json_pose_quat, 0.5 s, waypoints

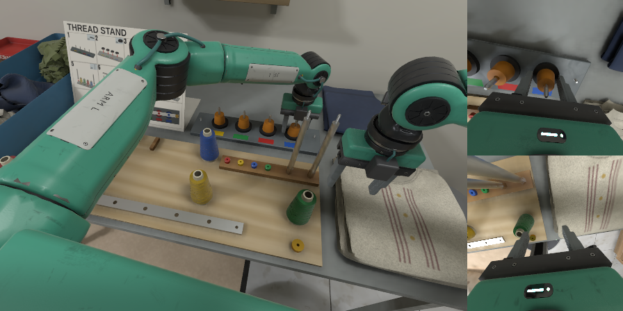R 423 -137 166, -1 0 -100, 3 -100 0, 70. L 692 -25 39, 0 0 -100, 4 -100 0, 52. Base. Head 15 50. Camera 130 36 537, 62 16 -77, 25 -97 1
{"right": {"position": [0.423, -0.137, 0.166], "rotation": [0.001, -1.000, -0.016, 0.004], "gripper": 0.070}, "left": {"position": [0.692, -0.025, 0.039], "rotation": [0.001, 1.000, 0.022, 0.001], "gripper": 0.052}, "base": [0.000, 0.000, 0.000], "head": [0.257, 0.868]}

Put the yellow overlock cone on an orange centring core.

{"right": {"position": [0.422, -0.137, 0.166]}, "left": {"position": [0.671, -0.010, 0.126]}, "head": [0.255, 0.866]}
